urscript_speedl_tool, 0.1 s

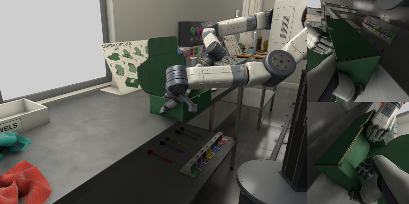R 170 302 996, -27 88 39, -67 11 -73, 49, tips 15 19 124, 21 85 125, 4 80 125, -12 72 122, -27 72 109. L 43 327 826, -55 74 39, -66 -10 -74, 3, tips 14 -27 123, 21 -46 124, 3 -45 124, -12 -52 120, -27 -49 109. Base. Camera 348, -1 33 94, 100 2 0

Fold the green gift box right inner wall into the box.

speedl(in_tool([0.001, 0.000, 0.021, 0.16, -0.07, -0.13]), a=5) # right
rq_move(130) # right
set_thumb([0.000, -0.032, -0.010]) # right
set_index([0.000, 0.000, 0.000]) # right
set_middle([0.000, 0.000, 0.000]) # right
set_ring([0.000, 0.074, 0.000]) # right
set_little([0.000, 0.108, 0.000]) # right
speedl(in_tool([0.000, 0.000, 0.000, 0.00, 0.00, 0.00]), a=5) # left
rq_move(255) # left
set_thumb([0.000, 0.000, 0.000]) # left
set_index([0.000, 0.000, 0.000]) # left
set_middle([0.000, 0.000, 0.000]) # left
set_ring([0.000, 0.000, 0.000]) # left
set_little([0.000, 0.000, 0.000]) # left
set_base([0.000, 0.000, 0.00])
